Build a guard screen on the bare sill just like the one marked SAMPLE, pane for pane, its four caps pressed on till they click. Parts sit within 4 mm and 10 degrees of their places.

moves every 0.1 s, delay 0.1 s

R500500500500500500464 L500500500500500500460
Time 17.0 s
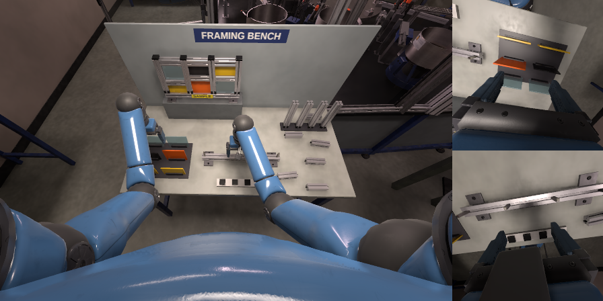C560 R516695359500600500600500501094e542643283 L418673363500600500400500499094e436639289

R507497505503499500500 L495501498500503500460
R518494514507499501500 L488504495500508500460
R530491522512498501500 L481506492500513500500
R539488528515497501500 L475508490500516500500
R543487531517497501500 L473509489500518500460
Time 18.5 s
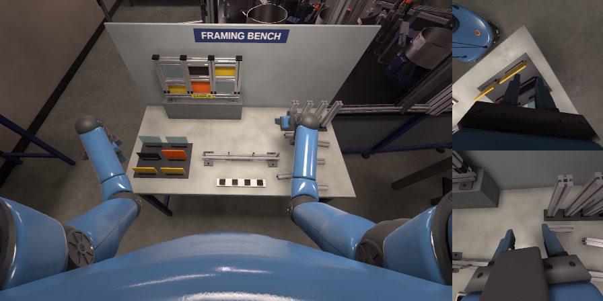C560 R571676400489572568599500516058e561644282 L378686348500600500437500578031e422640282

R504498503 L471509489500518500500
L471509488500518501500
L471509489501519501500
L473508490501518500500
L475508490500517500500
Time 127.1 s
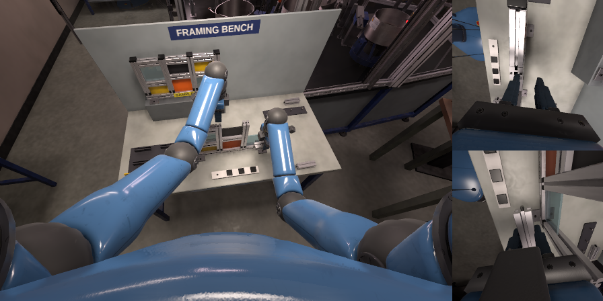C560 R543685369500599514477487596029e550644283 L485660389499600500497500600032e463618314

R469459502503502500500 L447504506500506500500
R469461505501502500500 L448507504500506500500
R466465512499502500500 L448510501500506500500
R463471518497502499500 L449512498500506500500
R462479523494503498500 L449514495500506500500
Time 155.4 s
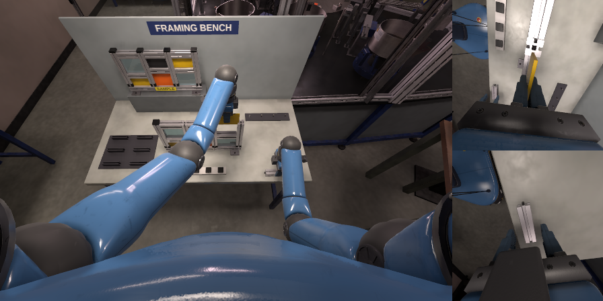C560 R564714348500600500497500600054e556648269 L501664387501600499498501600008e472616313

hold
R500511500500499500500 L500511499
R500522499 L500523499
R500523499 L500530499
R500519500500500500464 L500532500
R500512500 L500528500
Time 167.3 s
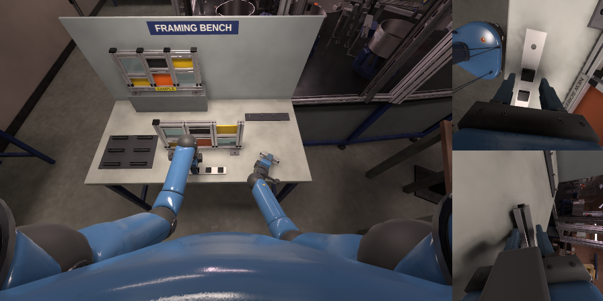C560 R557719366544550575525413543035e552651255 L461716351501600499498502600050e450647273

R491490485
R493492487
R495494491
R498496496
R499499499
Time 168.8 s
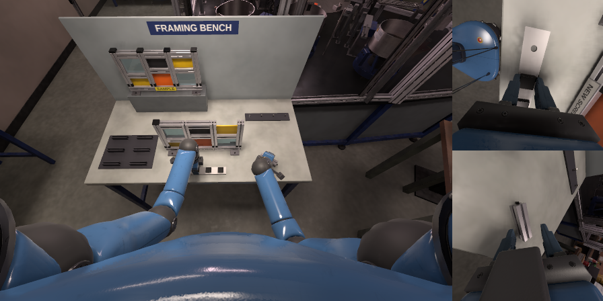C560 R555711362531580551541440569054e553651255 L461723351500600500498500600029e450647274

R502494503485500509500 L500500500
R503495504484500509500
R503496505484500509500
R503498506485501509500 L500498500
R503500506485501509500 L500490500
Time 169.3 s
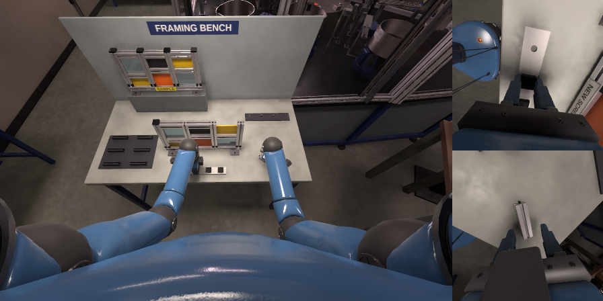C560 R556709365515596525549471582054e553648270 L461723351500600500498500600029e450647274

R503502505484500509500 L500480500
R502505503485500509500 L499474502
R501507501488500508500 L497470505
R501508500492500505500 L495464511
R500508499 L492458517
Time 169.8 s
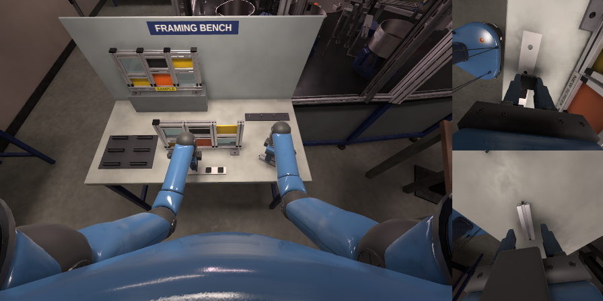C560 R557712366500600501551499586054e555642287 L460708354500600500498500600029e450646274

R499505499499500500500 L490456520499500500500
L490456520
L492458519
L492462517
L494471513
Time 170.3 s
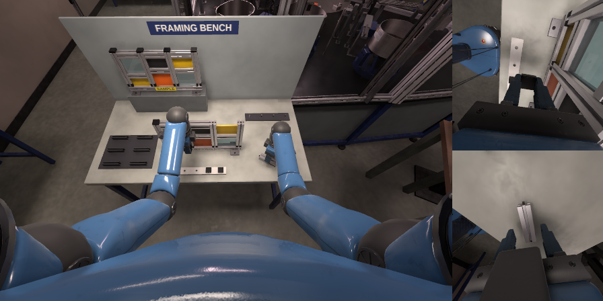C560 R557714366500600500551500586054e555642287 L455685364500600500498500600029e449641286

L497482508
L498491503
hold
hold
hold
hold
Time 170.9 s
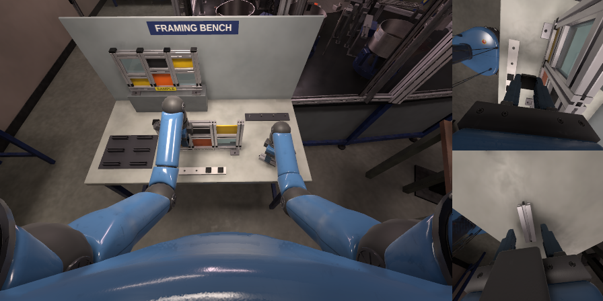C560 R557714366500600500551500586054e555642287 L454680367500600499498501600029e449640289

hold
R501500500 L501500501
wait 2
R500500500
hold
R500501500
R500511500
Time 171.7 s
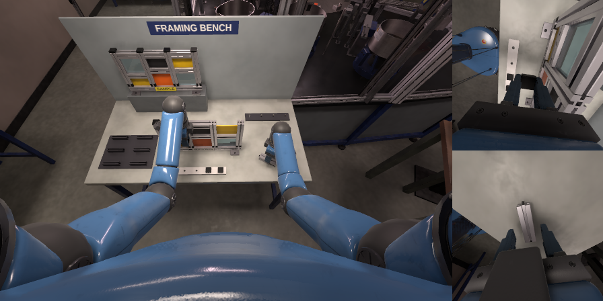C560 R557714366500600500551500586054e555642288 L454680367500600499498501600029e449640290

R500521500500501501500
R500523499
R500519500500500500465 L500500500
R500512500
R500505500
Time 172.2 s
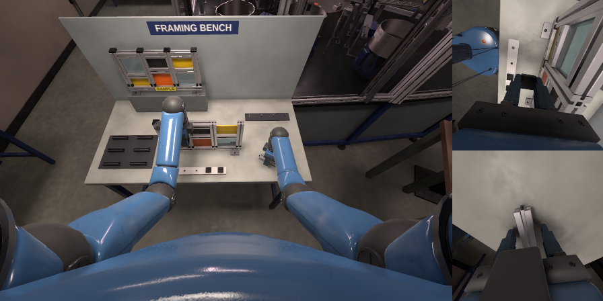C560 R557724366500600500552501586054e555640291 L454680367500600499498501600029e449640289

hold
hold
hold
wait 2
R500498500
R500489500
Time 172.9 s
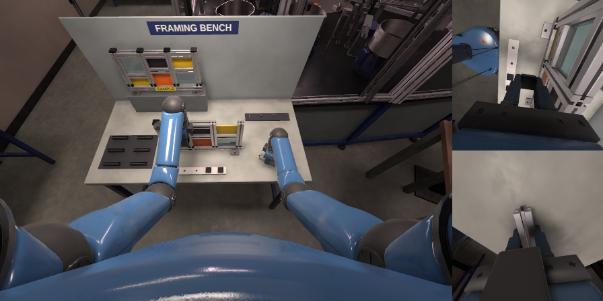C560 R557725366500600500552500586029e555640291 L454680367500600499498501600029e449640290

R498479500
R492474502500497500500
R485472504501493500500
R477467505502491499500
R472462506503490499500
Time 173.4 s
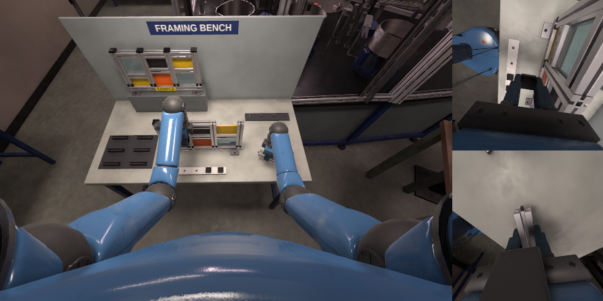C560 R553712368500600501546499589029e553642287 L454680367500600499498501600029e449640290

R470459505504489499500
R471458503505489500500
R471459501505490500500
R471459500505490499500
R471458499505491499500
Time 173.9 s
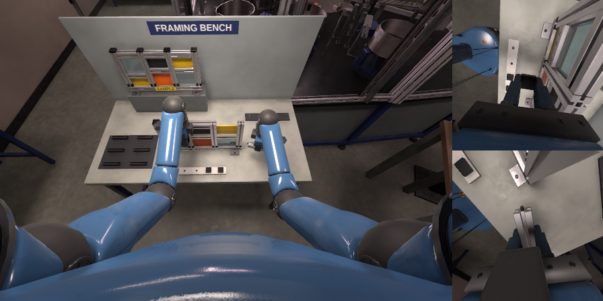C560 R536689369501599510527490596029e548643285 L454680367500600499498501600029e449640290

R471458499504492499500
R469460502503492499500
R468462506501492499500
R466467513499493498500
R465473520497493497500
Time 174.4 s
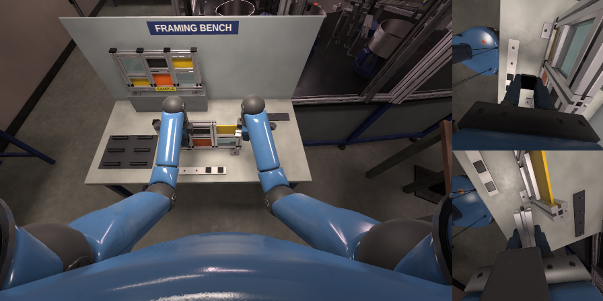C560 R519667371501599516511484598029e539638293 L454680367500600499498501600029e449640290

R466480527494493498500
R469485530491494498500
R475491526491496498500
R483497519493497498500
R491505510496498499500
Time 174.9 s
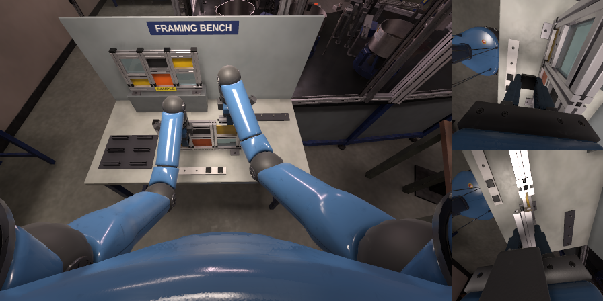C560 R503659385505600502500498600029e528618312 L454680367500600499498501600029e449640289

R497510503
R501508499
R501504499
hold
R500500500
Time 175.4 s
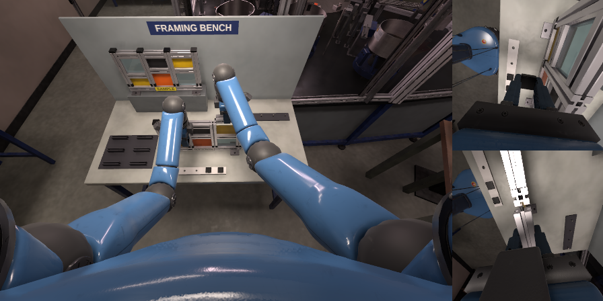C560 R501662387505600500498500600029e527616314 L454680367500600499498501600029e449640290

hold
hold
R500501499
R500503498499499501500
R500504498
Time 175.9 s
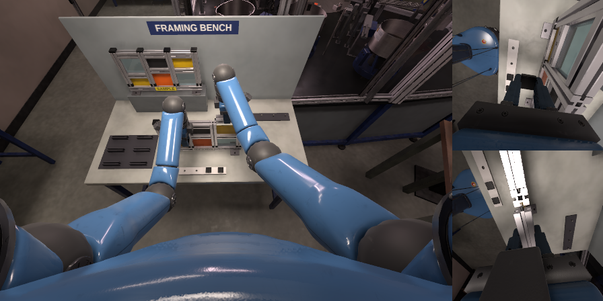C560 R501663386505600500498500600029e528617313 L454680367500600499498501600029e449640289

R500503500
R498503500
R497502500
R498502499500500501500
R500503499500500502500
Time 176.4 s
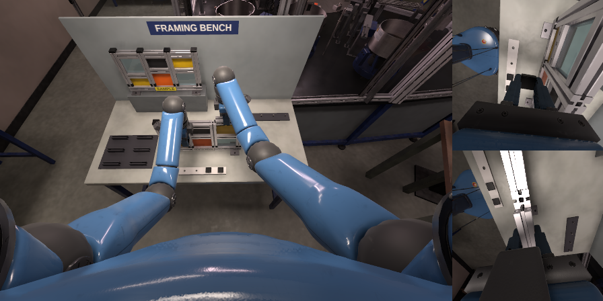C560 R500665386505600499498501600029e528617313 L454680367500600499498501600029e449640289

R501506499500500504500
R502507500500500504500
R502505500
R501501500500500501500
hold
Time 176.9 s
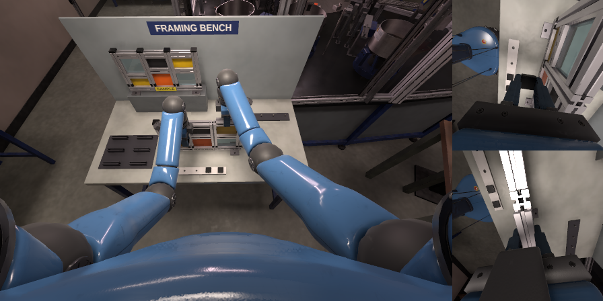C560 R501668386500600499498501600029e529618313 L454680367500600499498501600029e449640290

hold
R500504499 L504487503504500499500
R500509499 L507473507508500499500
R500510499 L509464511509500500500
R500507499500500500516 L509461517507500500500
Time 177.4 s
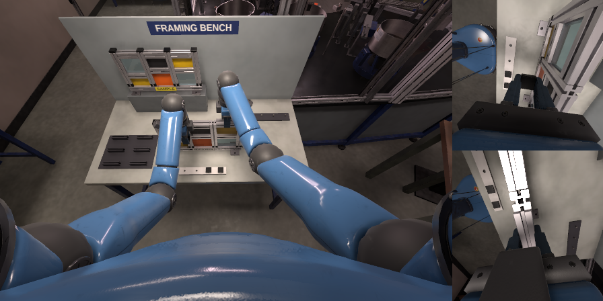C560 R501671386499600499498501600029e530619312 L456672369501600507498493600029e450640290

L503468524
R500499501 L495480528499500500500
L489490529494500500500
L486497525490500500500
L490503515492500500500
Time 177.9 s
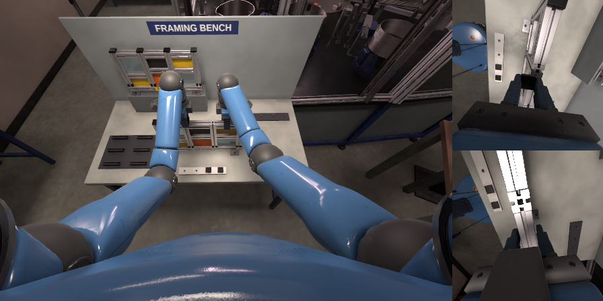C560 R501672386499600499498501600046e529619312 L454660383501600505498495600029e449627307

R500498499 L495507505497500500500
R501488498 L499506500
R500478497500500500505 L500502499500500500500
R498478490 L501500499
R496483481
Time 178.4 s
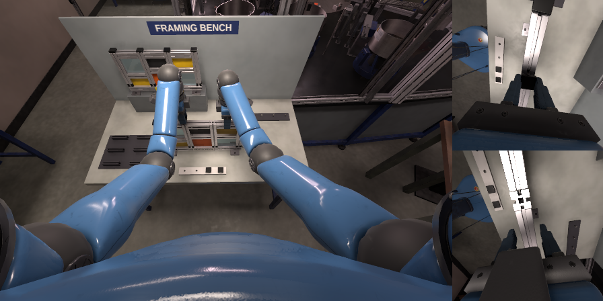C560 R501666386499600499498501600050e529619312 L452662386501600499498501600029e449625309

R494492472
R492502465
R491516464
R491529467
R491539472500501500500
